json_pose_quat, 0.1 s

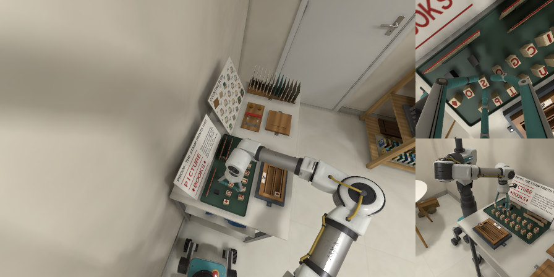R 508 -47 36, 6 -2 -100, 30 -95 3, 33, tips 0 -23 199, 20 11 200, -20 12 200. Camera 185 9 937, 53 11 -84, 20 -98 0
{"arm": {"position": [0.508, -0.047, 0.036], "rotation": [0.012, 0.988, 0.150, 0.027], "gripper": 0.033, "thumb": [0.000, -0.023, 0.199], "index": [0.020, 0.011, 0.200], "middle": [-0.020, 0.012, 0.200]}}

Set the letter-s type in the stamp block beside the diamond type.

{"arm": {"rotation": [0.012, 0.988, 0.151, 0.028]}}
